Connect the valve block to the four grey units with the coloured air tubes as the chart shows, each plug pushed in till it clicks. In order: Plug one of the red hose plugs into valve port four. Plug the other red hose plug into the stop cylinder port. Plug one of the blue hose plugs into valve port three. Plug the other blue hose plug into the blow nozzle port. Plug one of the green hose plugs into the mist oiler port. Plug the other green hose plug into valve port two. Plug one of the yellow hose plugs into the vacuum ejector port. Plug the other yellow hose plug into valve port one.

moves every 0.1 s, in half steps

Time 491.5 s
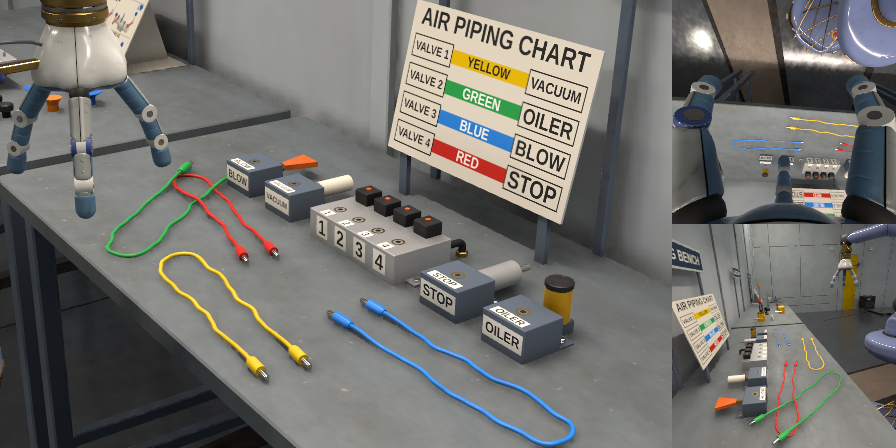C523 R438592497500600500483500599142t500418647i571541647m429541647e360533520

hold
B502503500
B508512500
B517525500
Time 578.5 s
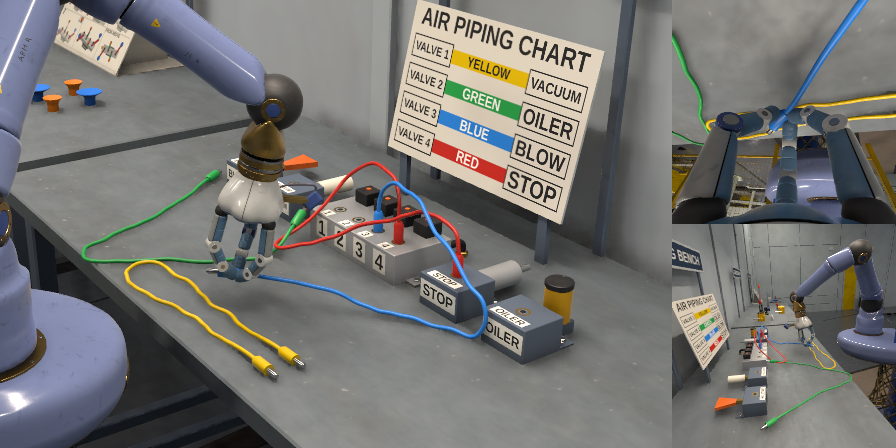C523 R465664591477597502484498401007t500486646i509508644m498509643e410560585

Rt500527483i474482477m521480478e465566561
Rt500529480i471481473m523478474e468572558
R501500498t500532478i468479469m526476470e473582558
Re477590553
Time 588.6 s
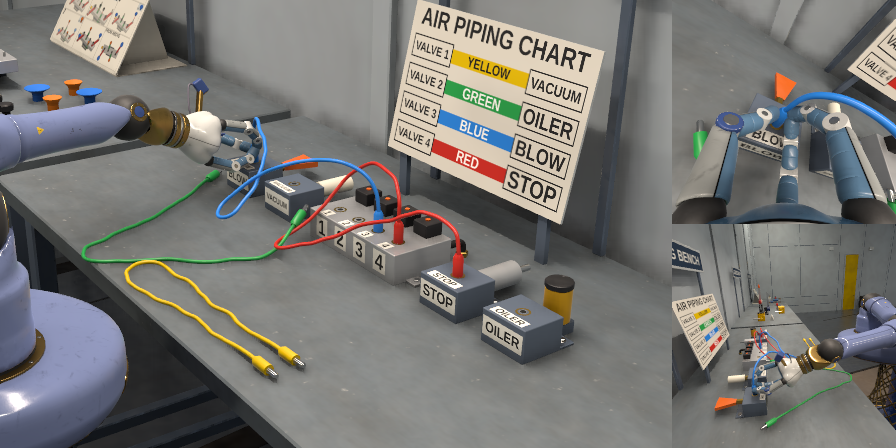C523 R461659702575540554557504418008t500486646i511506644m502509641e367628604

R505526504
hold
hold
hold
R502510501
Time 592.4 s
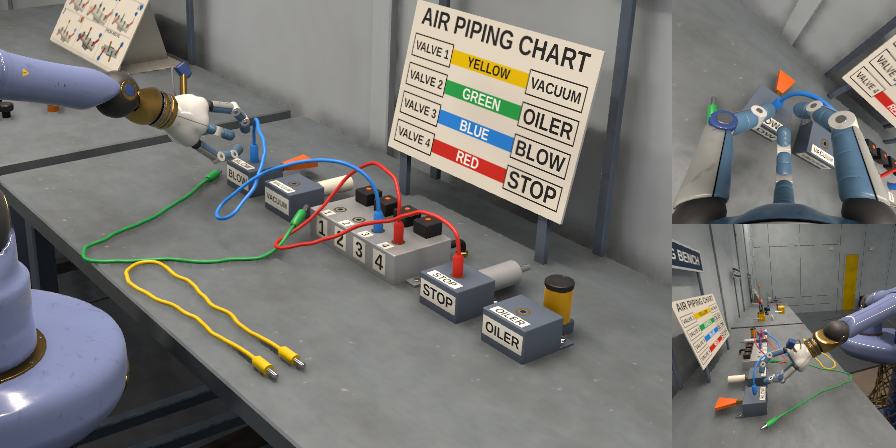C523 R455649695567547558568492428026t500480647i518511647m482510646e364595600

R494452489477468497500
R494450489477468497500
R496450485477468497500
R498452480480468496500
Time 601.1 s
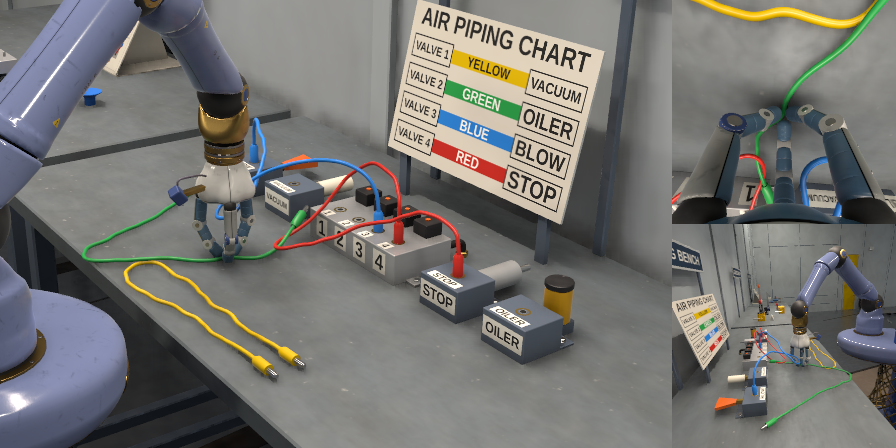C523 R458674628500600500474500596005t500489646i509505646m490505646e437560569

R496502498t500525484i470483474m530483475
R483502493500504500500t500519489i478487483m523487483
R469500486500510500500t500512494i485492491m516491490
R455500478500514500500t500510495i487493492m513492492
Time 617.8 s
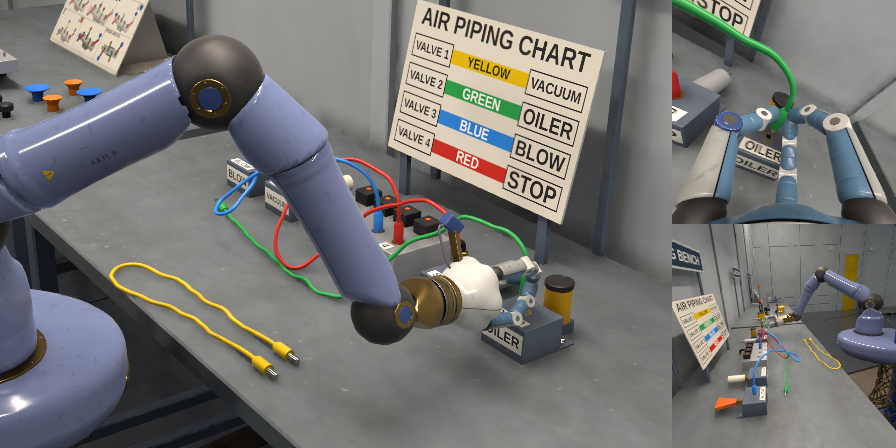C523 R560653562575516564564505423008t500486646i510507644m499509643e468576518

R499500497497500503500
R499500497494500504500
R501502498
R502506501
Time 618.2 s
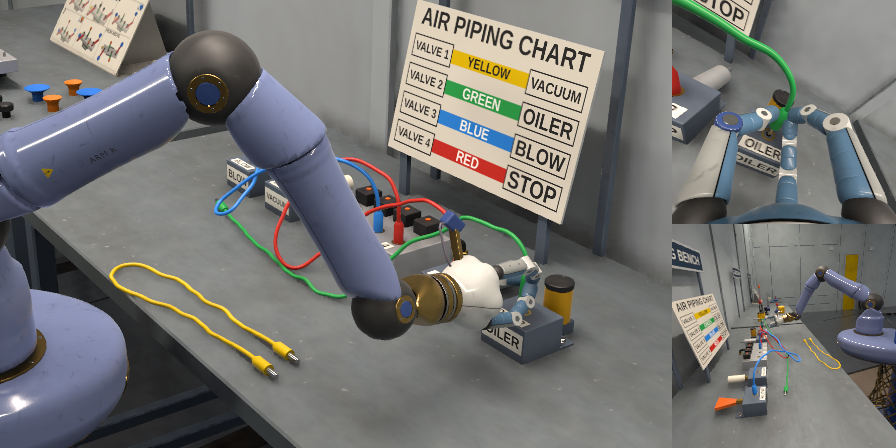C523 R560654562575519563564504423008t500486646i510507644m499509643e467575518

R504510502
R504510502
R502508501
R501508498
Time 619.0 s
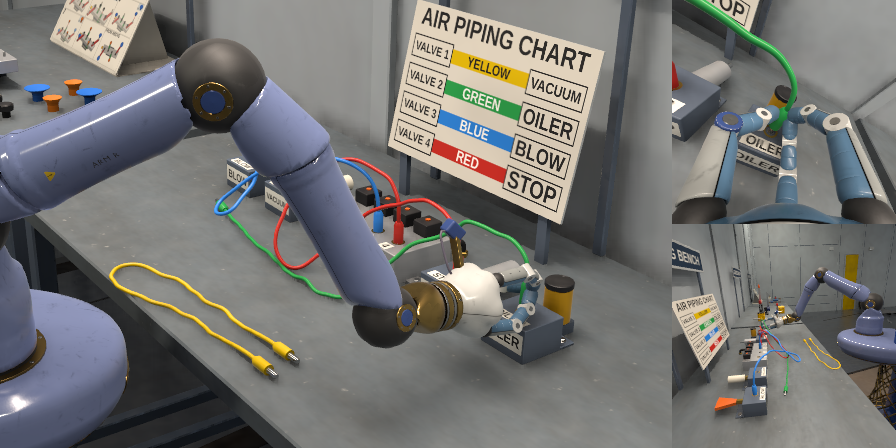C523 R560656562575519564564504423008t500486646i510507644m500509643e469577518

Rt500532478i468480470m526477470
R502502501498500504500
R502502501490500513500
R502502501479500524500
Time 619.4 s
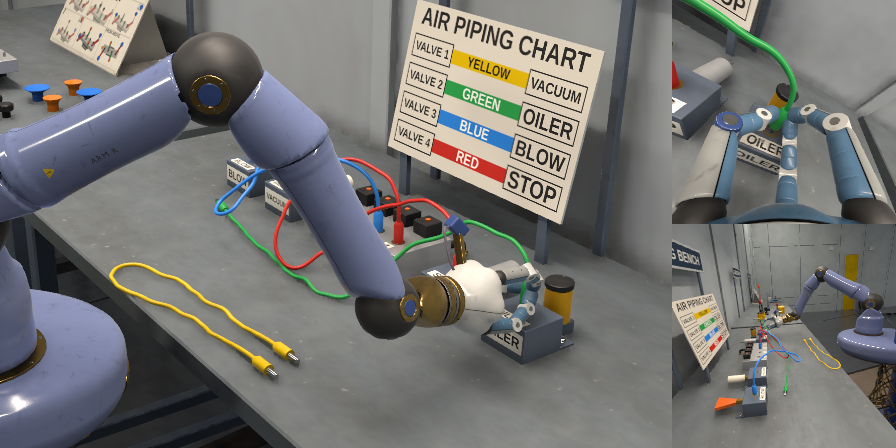C523 R560657562573526563564504423007t500486646i510507644m500509642e468575519

R501500503475500528500t500530480i470482473m523478473
R502500501477500527500t500525485i475485481m518481481
R502508501t500524486i476486482m516482483
R502520501497500503500t500526485i475485481m517481481
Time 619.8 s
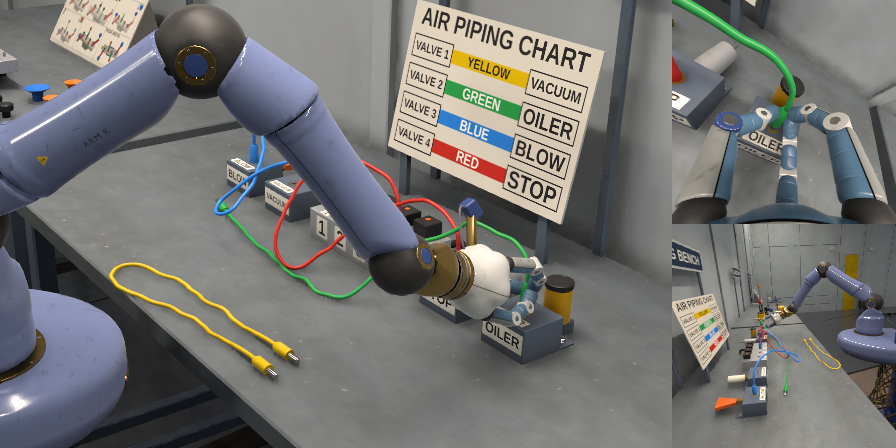C523 R561657563569543558563504423008t500485646i511506644m501508642e464569522

R502530501501500498500t500529482i471483476m520479477
R502536501t500532479i468482472m522478473
R502536501t500533477i466481470m523477471
R504534502
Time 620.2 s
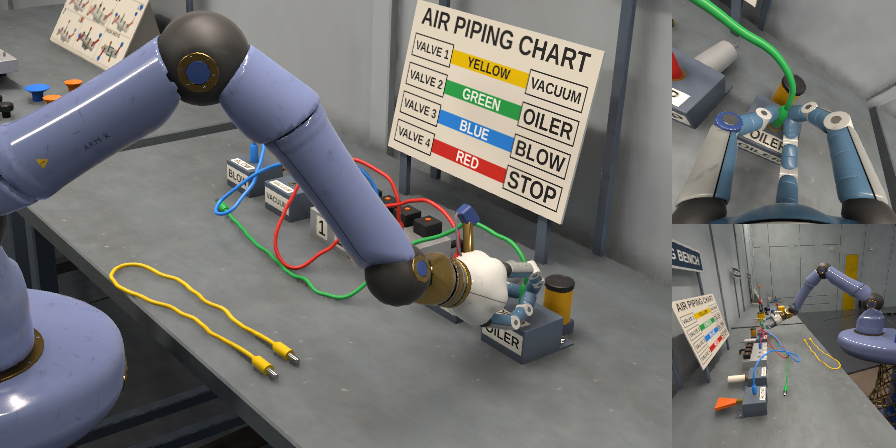C523 R560658562569541559564504423009t500485646i513506644m503508641e465571522

hold
hold
hold
hold
R502508501
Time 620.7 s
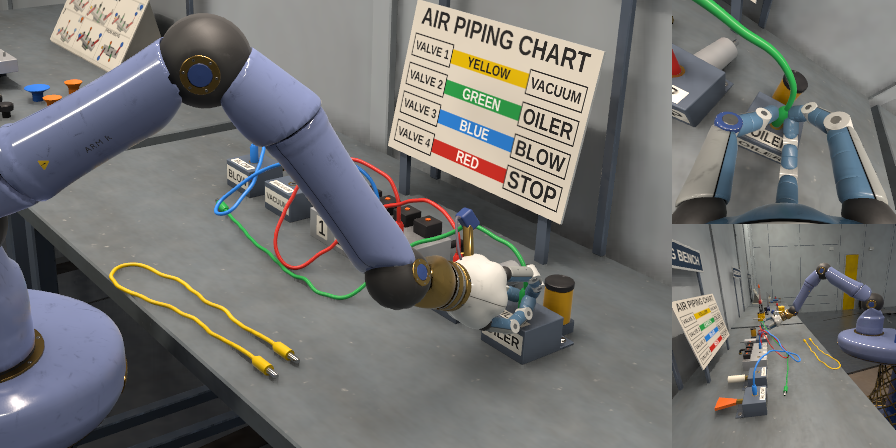C523 R560659562569541559564504423009t500485646i512506644m503508641e465572522

R498496499
R498496499
R500496500
hold
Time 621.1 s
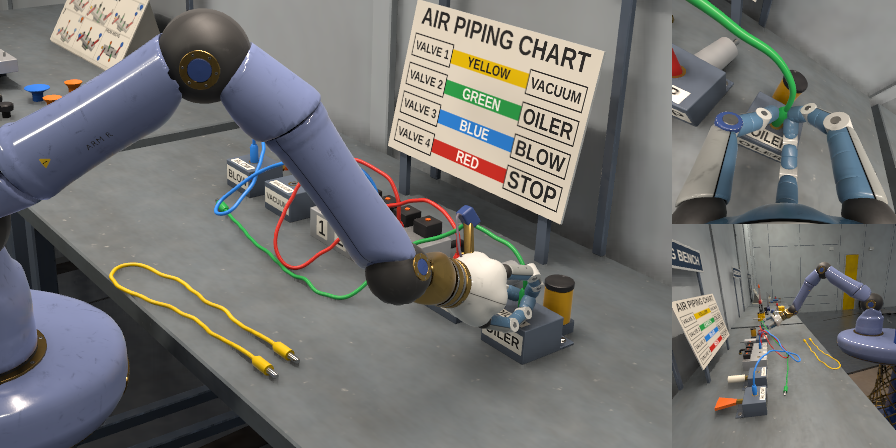C523 R560659562569543559563504423008t500485646i511506644m502508642e465570522

hold
R500498500e500500485
Re499504456
Re500510435
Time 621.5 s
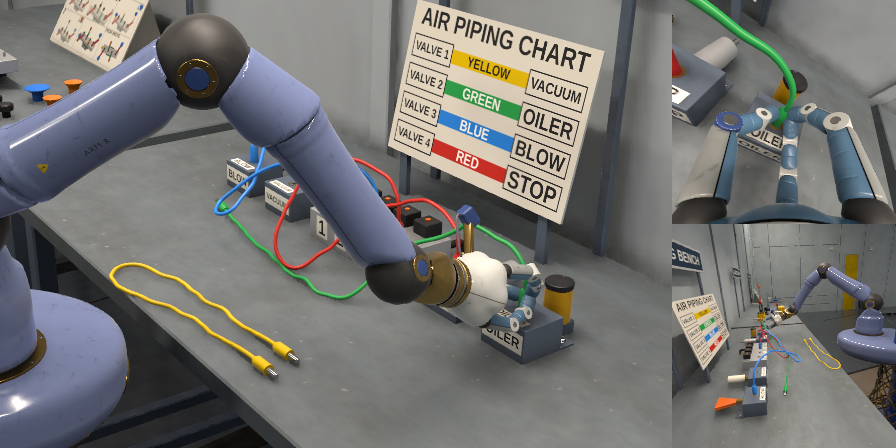C523 R560659562569543558563504423008t500485646i511506644m502508642e465570518

Re498516425
Re497520422
Re498526425
Re497532427
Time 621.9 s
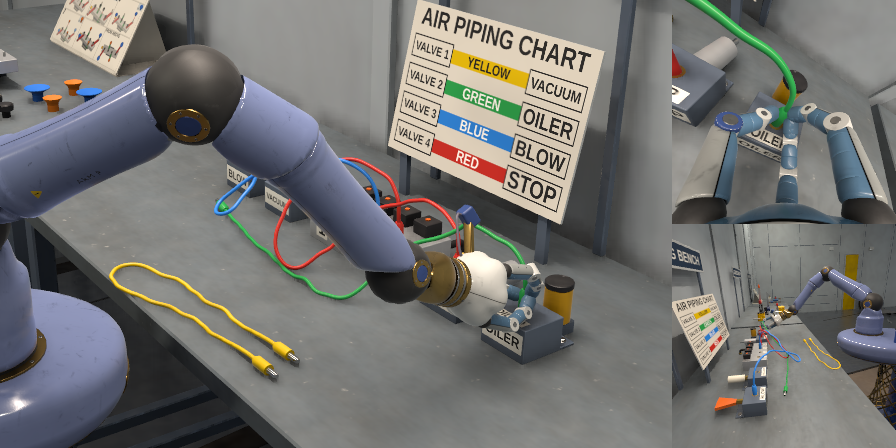C523 R560659562569543558563504423008t500485646i511506644m502508642e464575503

R500496500e495538430
Re495540437
Re494542443
Rm525480470e495540452
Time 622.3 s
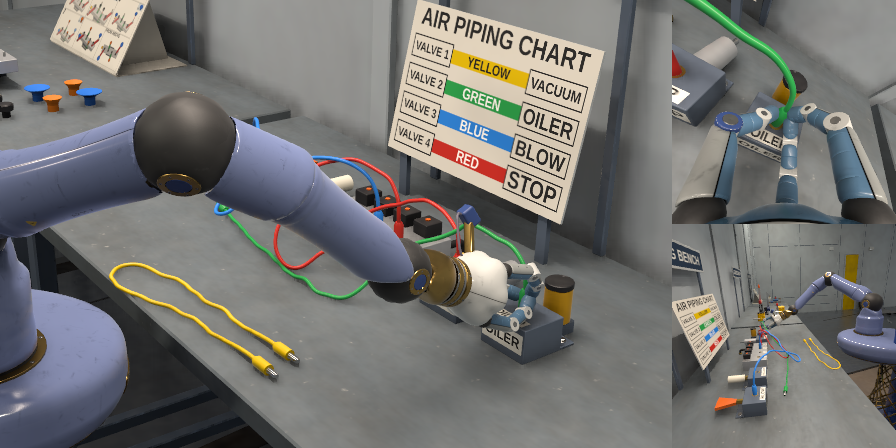C523 R560659562569543558563504423008t500485646i511506644m502508642e463585487

Rt500527482i472484477m520483477
R500498500t500511493i488493492m503494493
R498498499t500493500i506504502m484506503
Rt500489501i512506503m479508505
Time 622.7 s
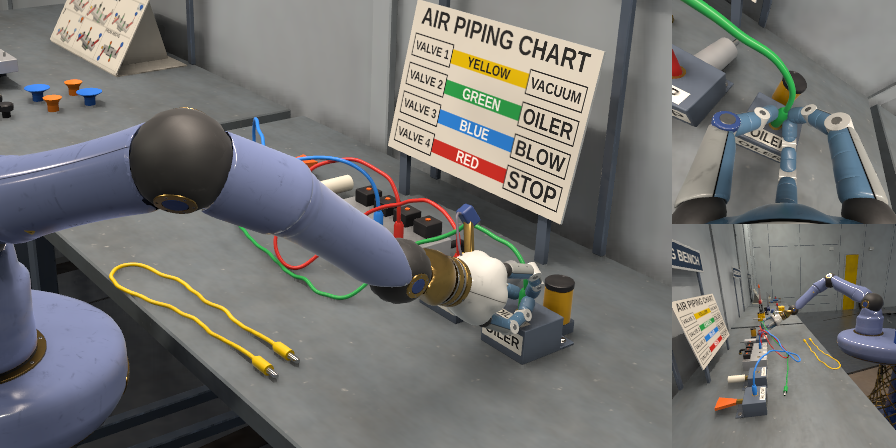C523 R560659562569543558563504423013t500482645i512508644m495510642e463585486

R495498496t500488501i514507503m482507505
R489502491500500500500t500492501i509505502m484505504
R478496481t500498501i503502501m484503504
R464484471501498503500t500501500m483503503
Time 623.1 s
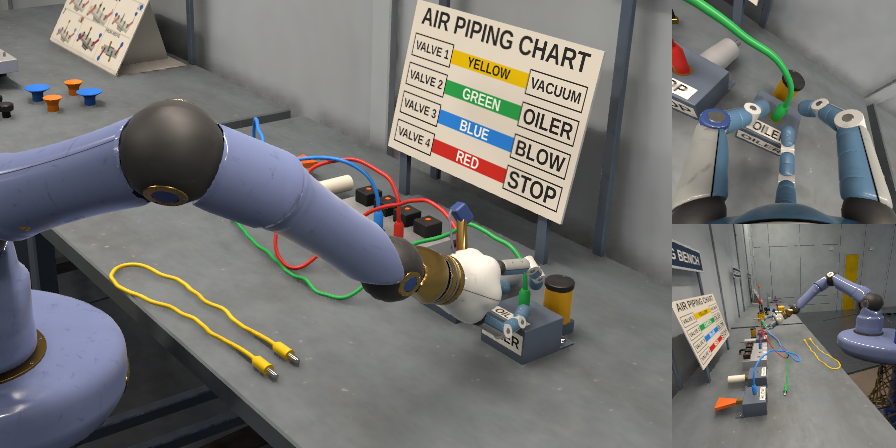C523 R557657559569543558563503423036t500473647i523514647m481515646e461583485

R450466470508496512500i499499500m484501503
R442444473516492524500m497498500
R441430476520490530500m503497500e433588377
R442420479519492532500m505498499e440576406
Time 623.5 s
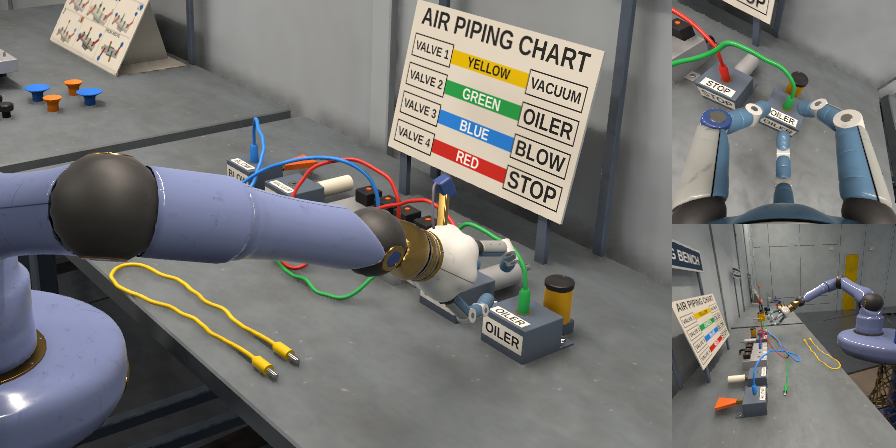C523 R545645554559547566564522426037t500474646i522513647m475514647e449589467

R430424500520490535500e455542443
R424436515517492536500e465508470
R421454531517494536500m501500500e475488487
R417470545515496537500e484478497
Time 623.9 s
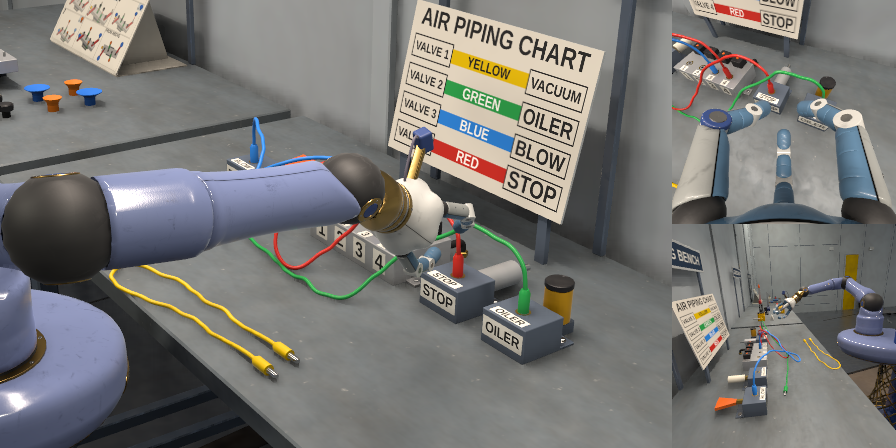C523 R529633558544552573558546433036t500474646i522513647m477513647e441591459

R415484555514498539500e491470507
R415492561511500540500e496466514
R416496564508500541500e500464520
R416496564507502540500e503470519
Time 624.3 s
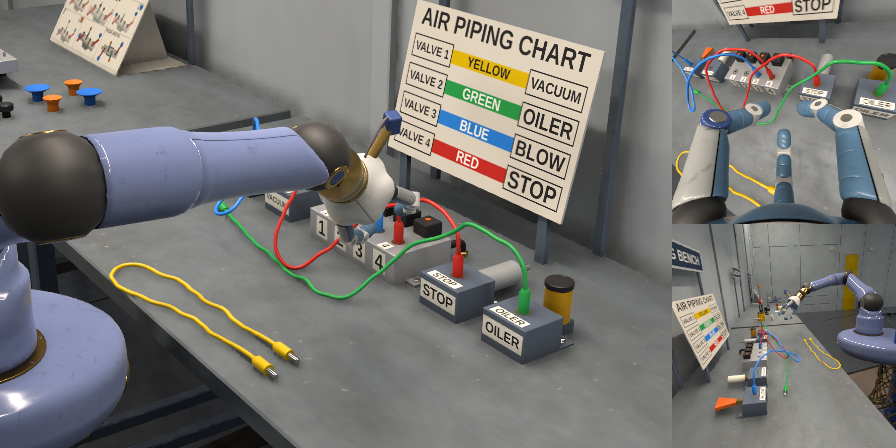C523 R511632570530557577542564436036t500474646i522513647m477513647e439583462

R416498562505504539500e506470522
R416498562505506539500e507472523
R416496562503508538500e509472526
R416496562501508538500e511470531
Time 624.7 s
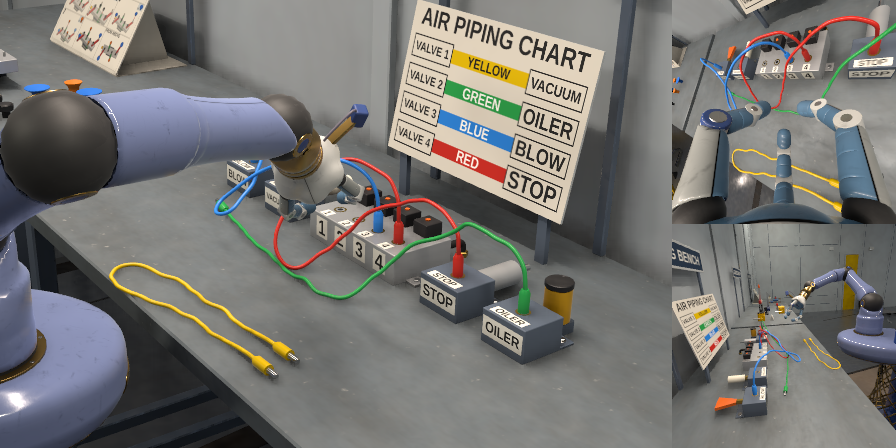C523 R493631584518561577519575436036t500474646i522513647m477513647e440576467

R416496562499510537500e509460539
R417496564497512536500e511458546
R420498568495514537500e514460554
R425500572493514536500e518460564
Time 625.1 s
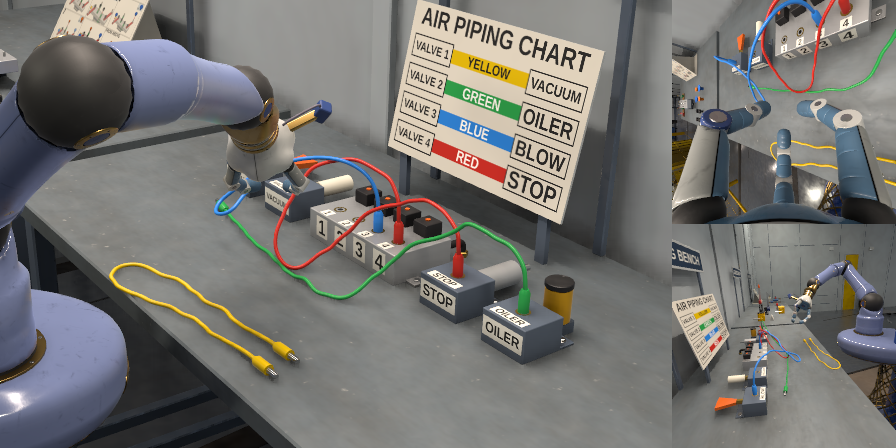C523 R476631598508567574492574434036t500474646i522513647m477513647e442567477

R432502577492514534500e523458578
R439504585490516533500e527462588
R448506589490518533500e525464603
R455508594488520532500e513460615
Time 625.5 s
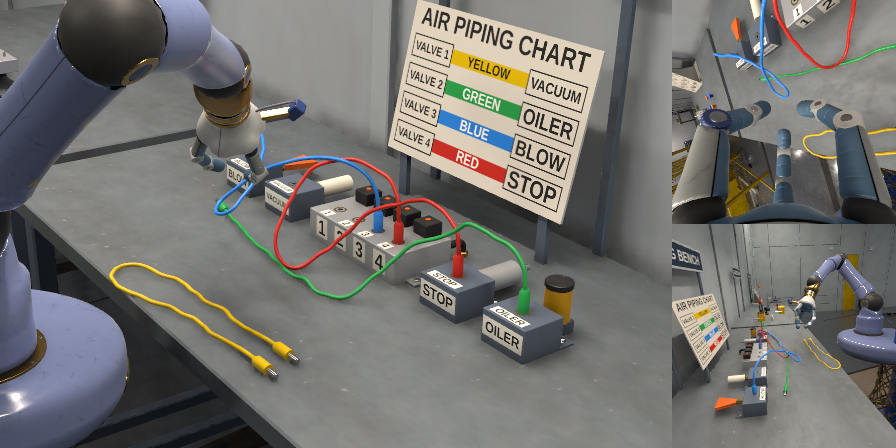C523 R463632616500573568467565431036t500474646i522513647m477513647e447558495

R460510596485520529500e505462624
R464510598484520528500e502472625
R467510597482522527500e501484623
R467510597481524524500e498494621
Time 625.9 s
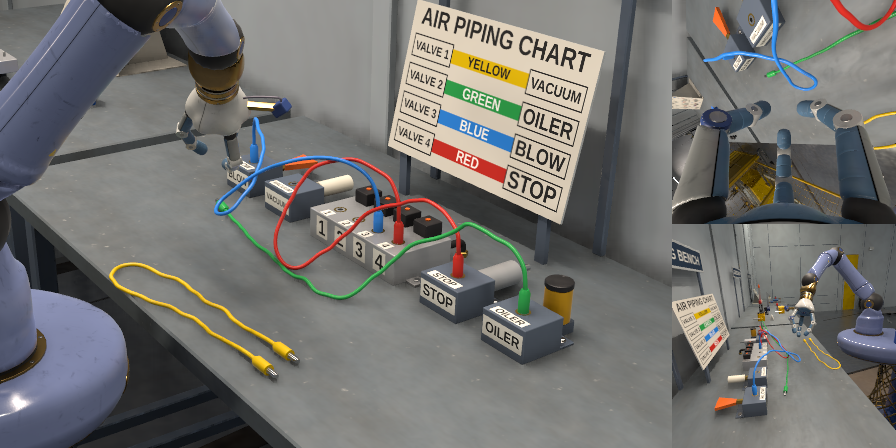C523 R455635636494581559445547431036t500474646i522513647m477513647e448552522

R467512597480524522500e493502621
R467512597480524520500e489512620
R469516596479524519500
R474522595475524517500
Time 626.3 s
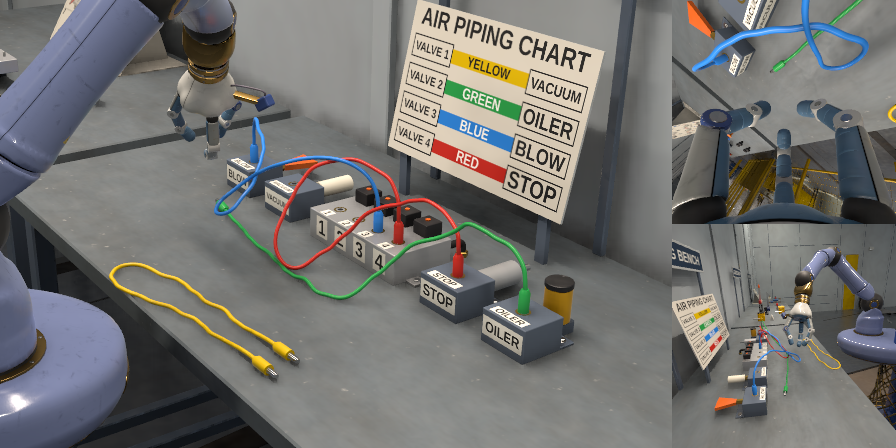C523 R448638656490588547428526436036t500474646i522513647m477513647e447555547

R484540587474524515500
R495558576475524513500
R508576556474524510500e502580597
R522586536473524508500e515594581
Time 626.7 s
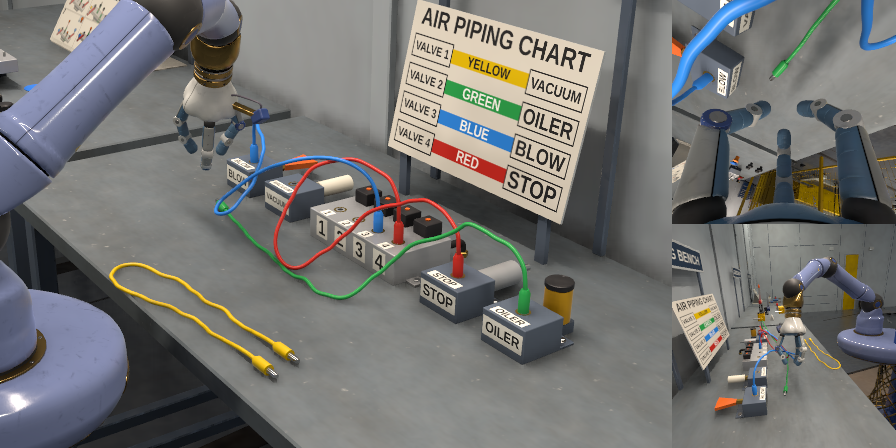C523 R447651670487594531416506446036t500474646i522513647m477513647e447569570

R526582520473522506500e517592562
R525568513479518504500e504574550
R515544506487512501500e497544531
R508520501
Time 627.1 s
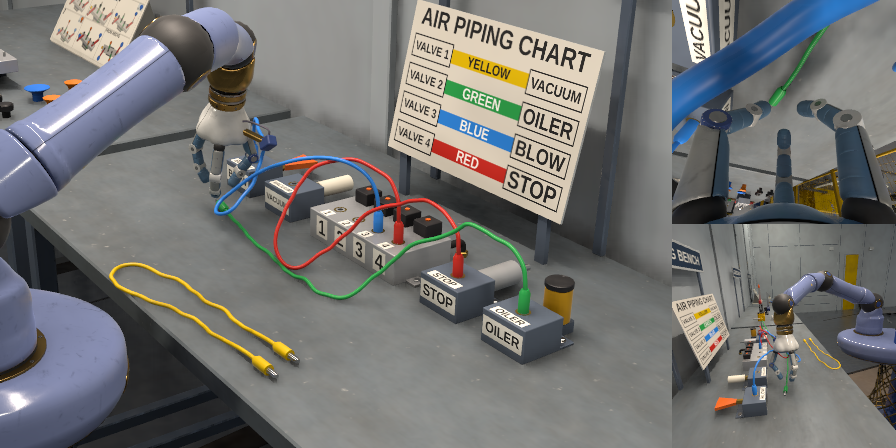C523 R451663673488597519410497456036t500474646i522513647m477513647e448585581

hold
R501500498
R500500500
R498518504
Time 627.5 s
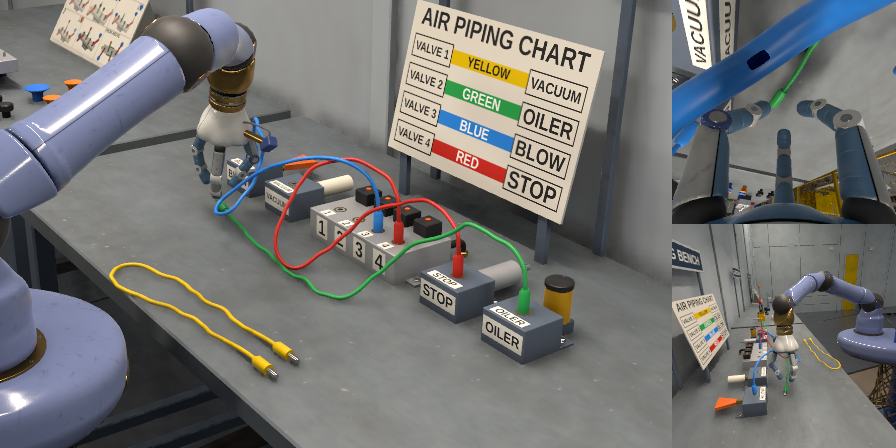C523 R451663672488597519410498456036t500474646i522513647m477513647e448585581

R497544507
R495552507
R497542503
R500526500
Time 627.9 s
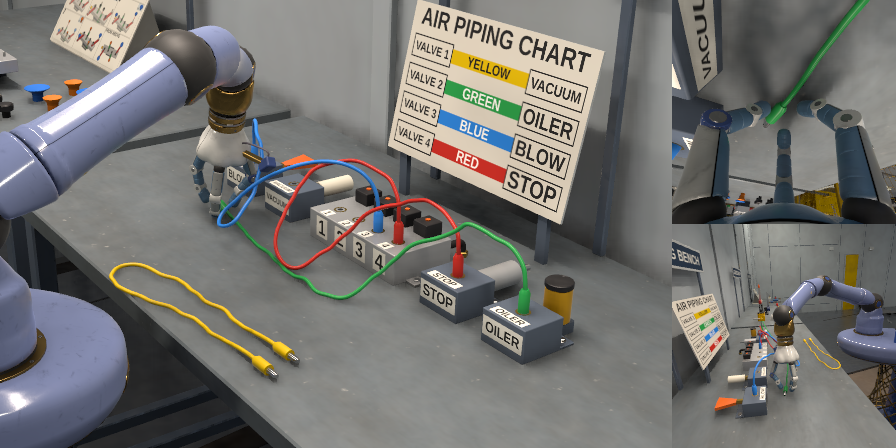C523 R451673674488597519410498456036t500474646i522513646m477513647e449590584

R500510500500502500500
hold
Ri502501501
hold
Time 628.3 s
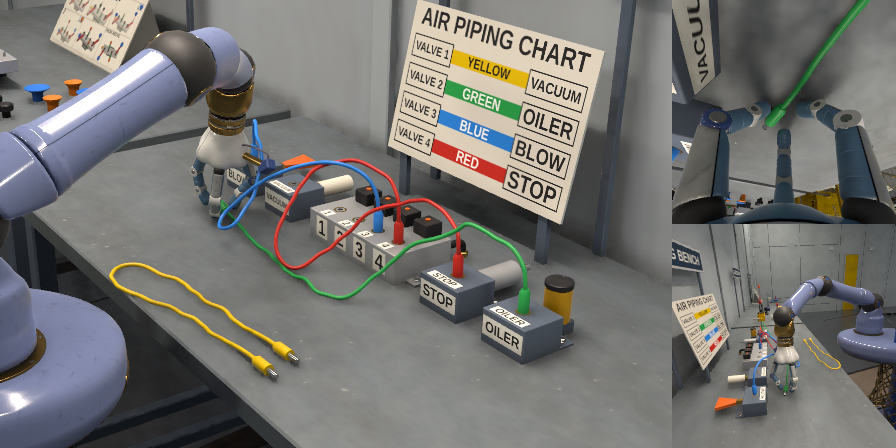C523 R451673674488597519410498456035t500474646i521512646m477513647e449591584

hold
Ri503501502
hold
Rt500505500i498499501m504497500
R499502502i497498501
Rt500505500m505497500
R499504502t500505500i497498501m505498500
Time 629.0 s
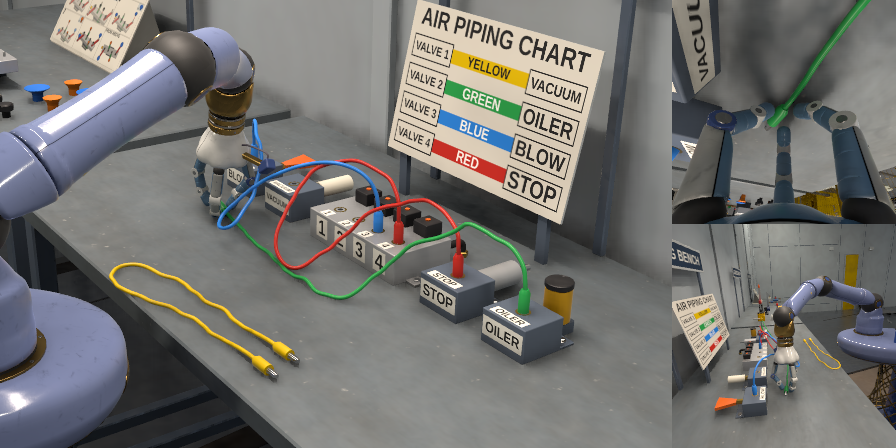C523 R451673674488597519410497456025t500479646i518510646m482510647e448591584

Rt500505500i497498500m505498500
R500506500t500505500i497498501m505497500
Rt500505500i497498501m505497500
Rt500501500i501500501m501499500
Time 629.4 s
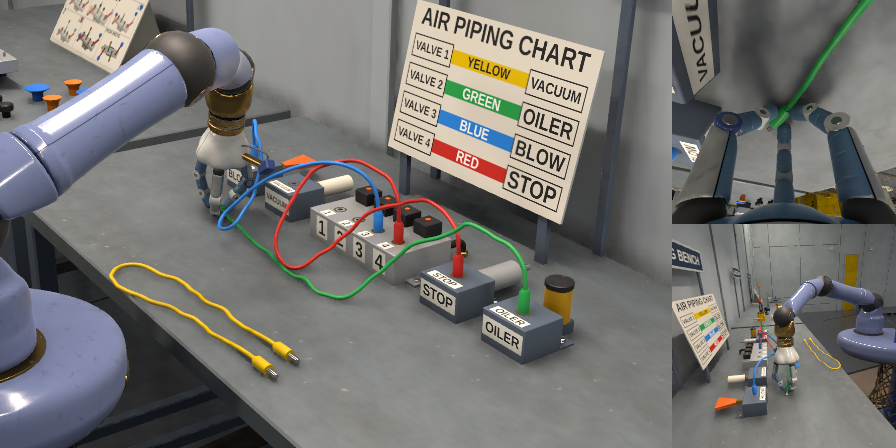C523 R451673674488597519410498456017t500483647i514508646m485509648e448591584

R499506502t500512494i488492493m515491491
Rt500524485i474484480m529482477
R500506500t500532477i465479467m537477464
Rt500532478i466478468m531478469
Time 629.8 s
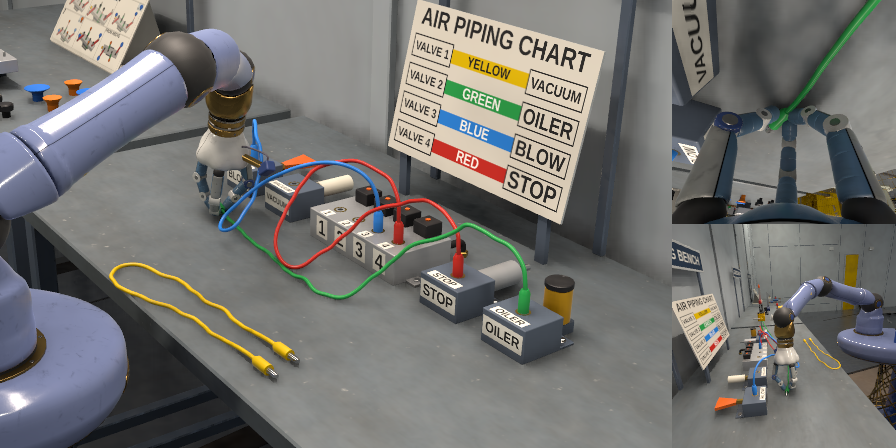C523 R451674674488597519410498456008t500486645i509508644m498509642e448591584

R498504499
Ri468478469m525477472
R500498500
R500488500
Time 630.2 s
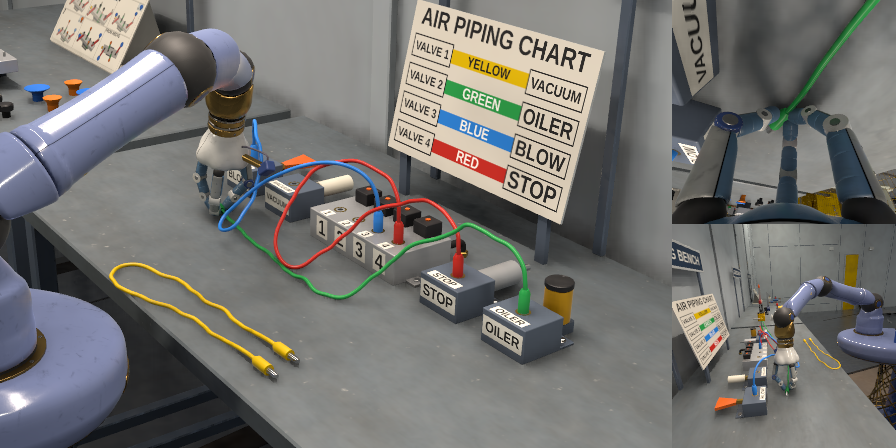C523 R451674674488597519410498456008t500486645i509508644m499509642e449591584

R500470500t500529480i469479471m523478474
R500446500t500524485i475482479m517481481
R500446500t500522487i477484482m515482484
R500468500
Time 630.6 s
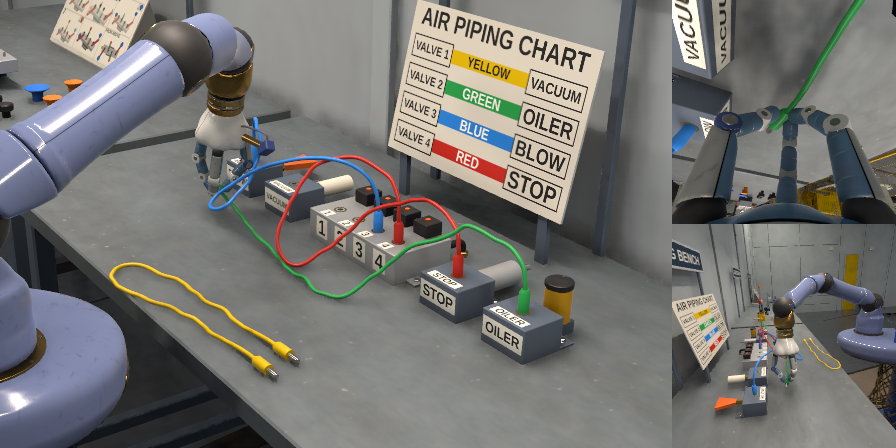C523 R450664674488597519410498457008t500486645i510508644m499509642e448587583

hold
hold
hold
hold
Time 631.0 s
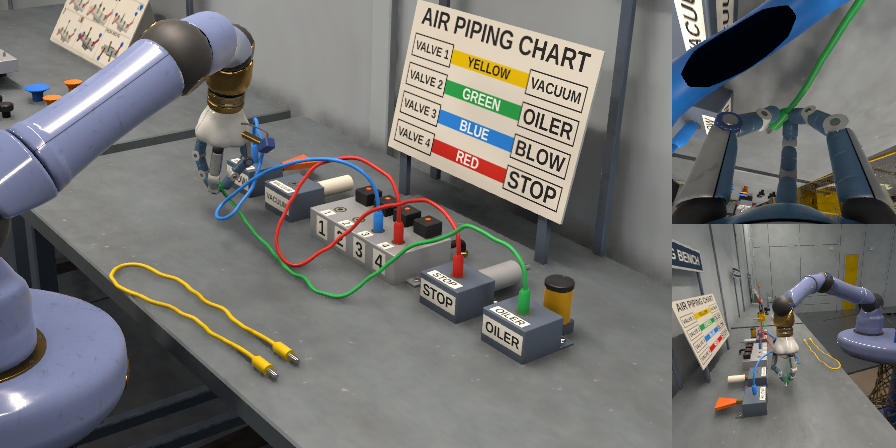C523 R451664674488597519410497457008t500486645i510508644m499509642e448587583

hold
hold
hold
hold
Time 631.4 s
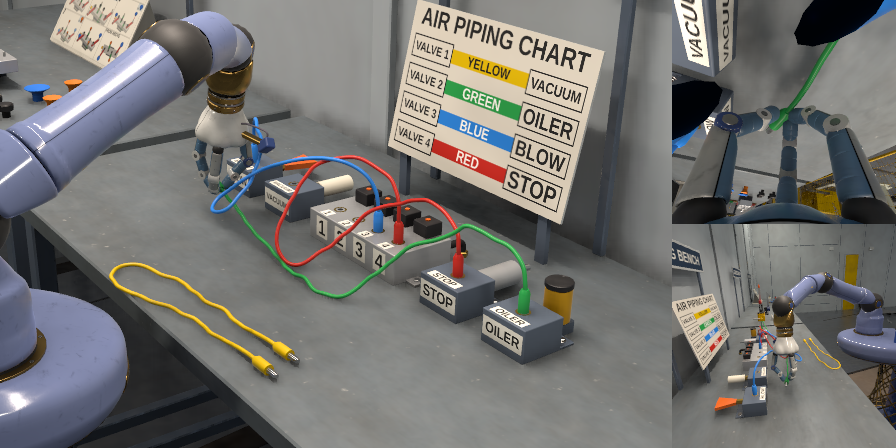C523 R451664674488597519410497457008t500486645i510508644m499509642e447587583

R485496480501488487500
R471492461502478475500
R462488451503474469500t500524485i475482479m517481482
R467488451502474470500t500527483i472481475m520479478
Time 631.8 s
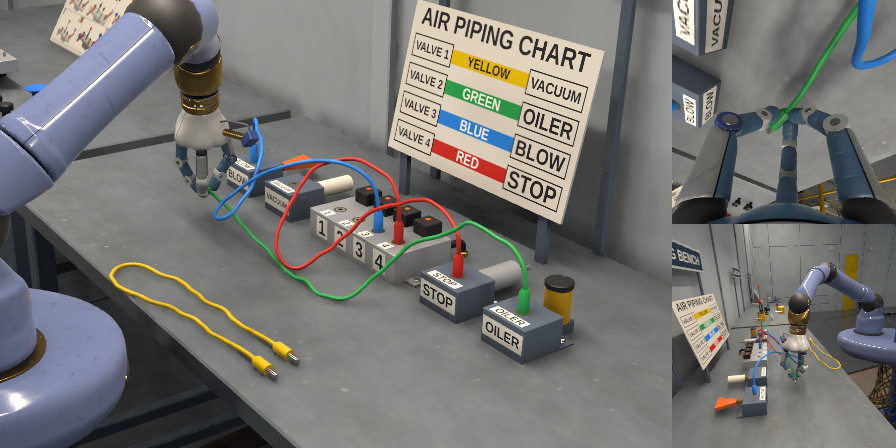C523 R445663666502598520419514444008t500486645i510508644m499509642e445576578

R477484448500474470500t500530480i469479471m523478474
R485478445498474469500t500527483i472481475m520479478
R498474445498474471500t500529480i469479471m523478474
R510474448498474471500t500529481i470480472m522478475
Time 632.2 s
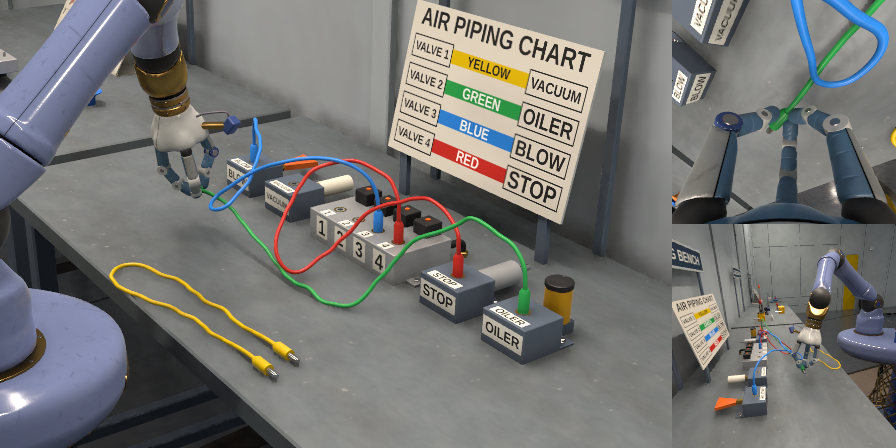C523 R444658655520595523436530430008t500486645i510508644m499509642e439562570

R520472450496474470500t500524486i475483480m517481483
R523470451496476470500t500522487i477484481m515482484
R529470454496476470500
R533470455496476470500
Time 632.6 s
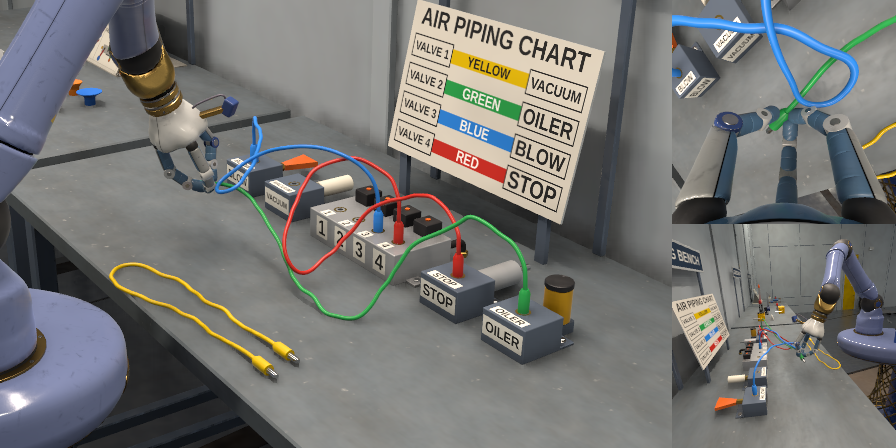C523 R449652645536590526458540419008t500486645i510508644m499509642e432552562

R533470453494476469500
R533470453492476468500
R533470453493476466500
R536470457495476467500
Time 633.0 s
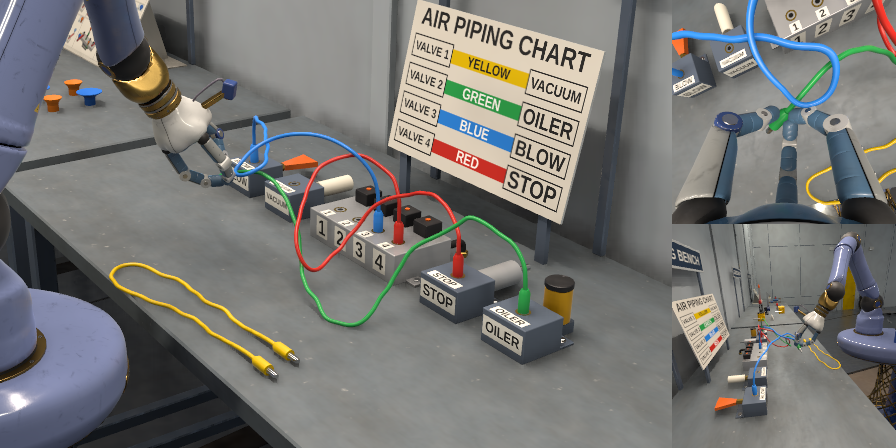C523 R457645636551580530483544412008t500486645i510508644m499509642e425545554

R540472458492478468500
R544476460492478468500
R550482465492478468500
R554486471492478468500
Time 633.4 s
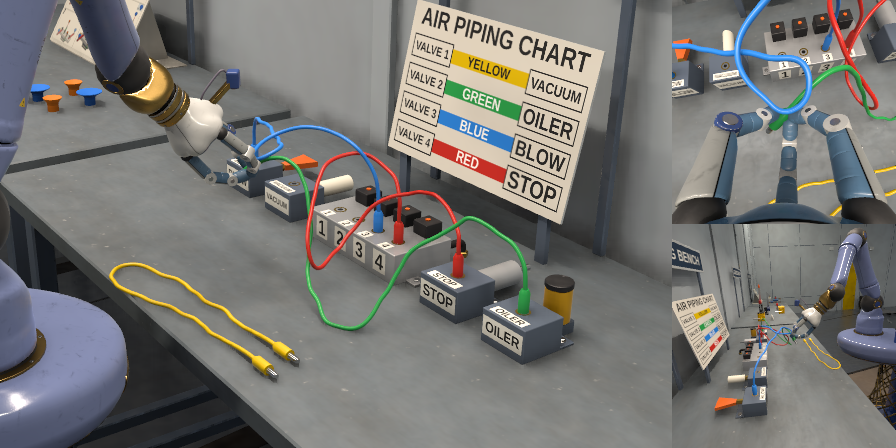C523 R467640628563569536508540409008t500486645i510508644m499509642e420540548

R560492478490480467500
R562496483491480466500
R561502490491480466500t500524485i475483479m517481482
R561506494491480466500t500527483i472481475m520479478
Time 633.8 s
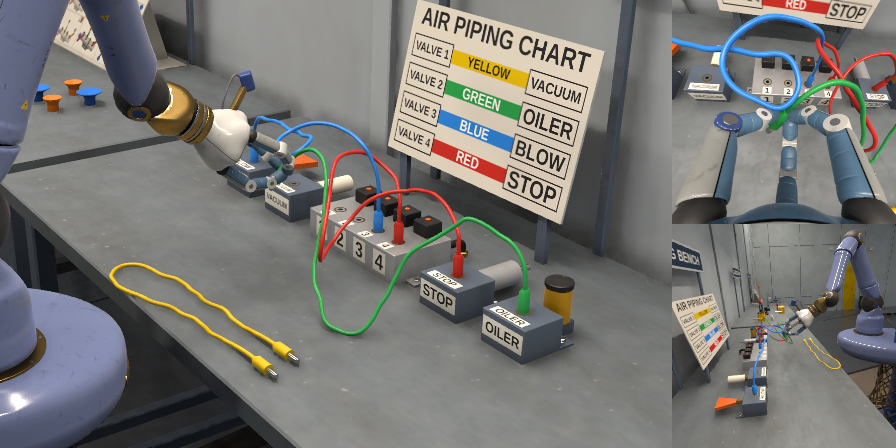C523 R480639625572555541530528409008t500486645i510508644m499509642e423542548

R560510502491480466500t500530480i469479471m523478474
R557514509491480466500t500531479i468478469m525477472
R554520517491482466500
R550524522492482464500m524477472
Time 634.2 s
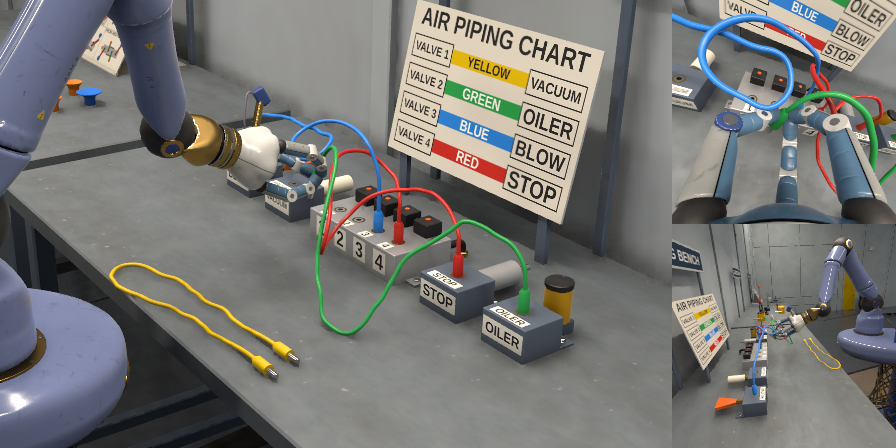C523 R492642628578540548548512413008t500486645i510508644m500509642e434548553

R546528524492482464500
R543530527490484463500
R540532528490484463500
R538532528491486466500
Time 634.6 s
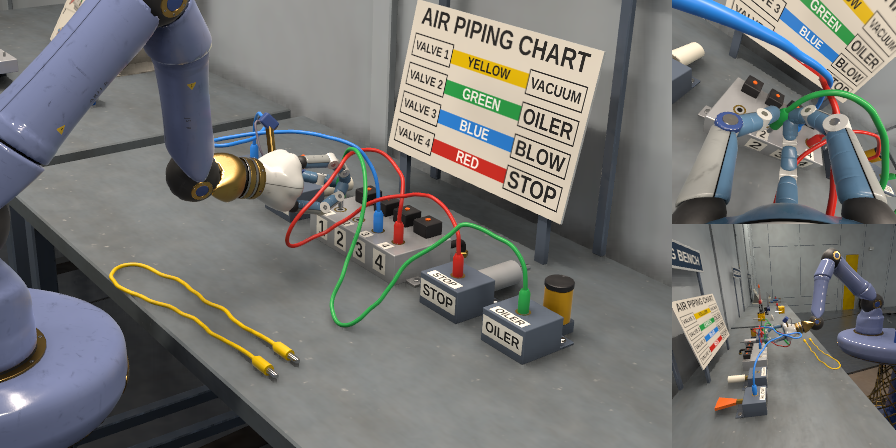C523 R501648634580523555558492419008t500486645i510508644m500509642e444560561

R535528524496492479500
R531524520
R519514512
Rt500529481i469480472m522478475
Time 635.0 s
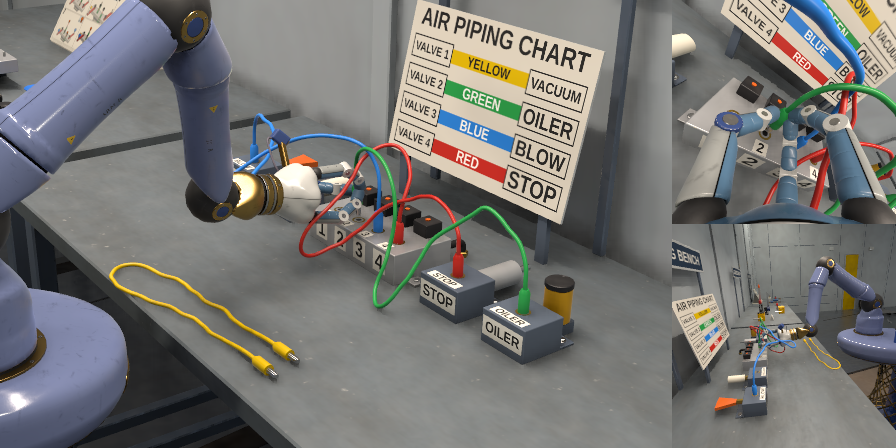C523 R507652638580518557559487420008t500486645i510508644m500509642e450568566

Rt500524486i475483480m517481483
Rt500522487i476484481m515482484
hold
Rt500523487
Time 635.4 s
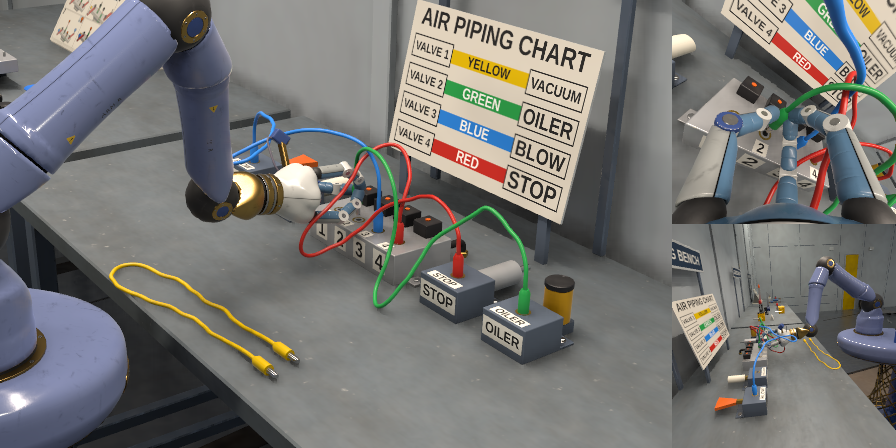C523 R506652638580518557559487420008t500486645i510508644m499509642e450568566

hold
hold
hold
hold
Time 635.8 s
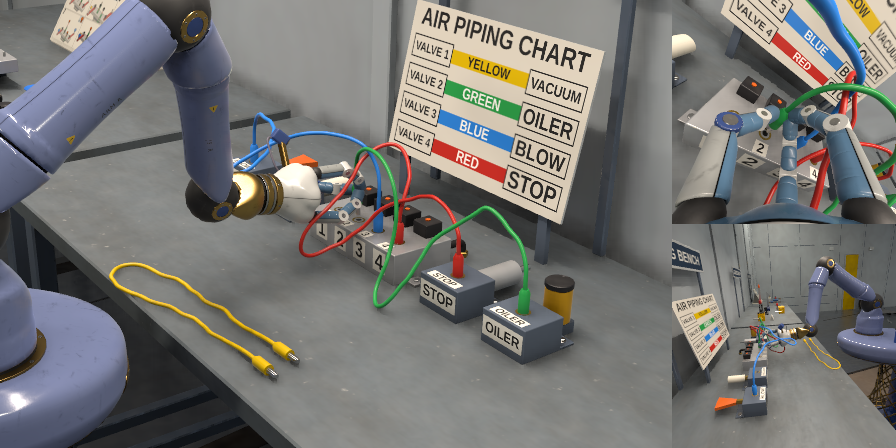C523 R506652638580518557559487420008t500486646i510508644m499509642e450568566

hold
hold
hold
hold
